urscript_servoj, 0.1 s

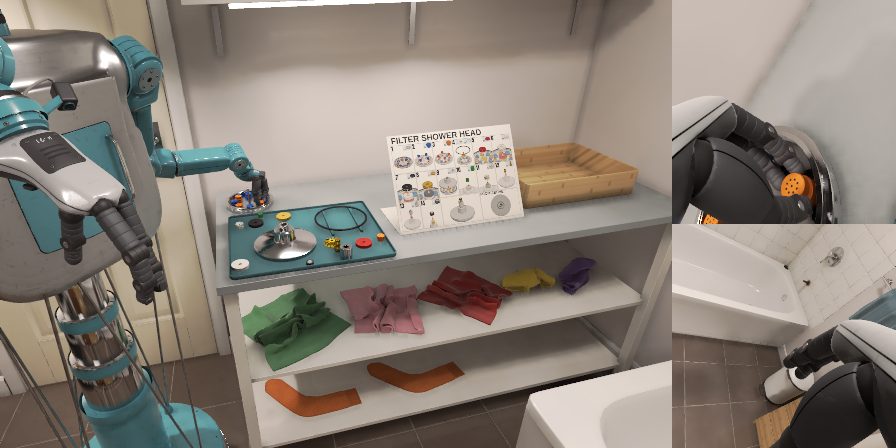R joints 66 32 -34 107 43 -109 39, 524 -216 1229, 0 0 -100, 100 0 0, 96, tips 15 -12 123, 21 106 124, 4 106 125. L joints -29 8 64 91 4 -57 50, -11 664 822, 0 0 -100, 24 -97 0, 15, tips 15 -31 124, 24 -62 125, 5 -61 124. Torso joints 431. Base. Camera 898 -427 1465, -43 77 -47, 88 48 -3
servoj([1.1583, 0.5618, -0.5864, 1.8594, 0.7493, -1.8962, 0.6878]) # right
rq_move(0) # right
set_thumb([0.015, -0.012, 0.123]) # right
set_index([0.021, 0.106, 0.124]) # right
set_middle([0.004, 0.106, 0.125]) # right
servoj([-0.5065, 0.1354, 1.1216, 1.5813, 0.0745, -0.9865, 0.8702]) # left
rq_move(215) # left
set_thumb([0.015, -0.031, 0.124]) # left
set_index([0.024, -0.062, 0.125]) # left
set_middle([0.005, -0.061, 0.124]) # left
set_torso([0.431])
set_base([0.000, 0.000, 0.0000])

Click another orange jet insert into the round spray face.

servoj([-0.5070, 0.1362, 1.1216, 1.5799, 0.0782, -0.9868, 0.8694]) # left
rq_move(200) # left
set_thumb([0.015, -0.029, 0.124]) # left
set_index([0.023, -0.064, 0.126]) # left
set_middle([0.005, -0.064, 0.124]) # left
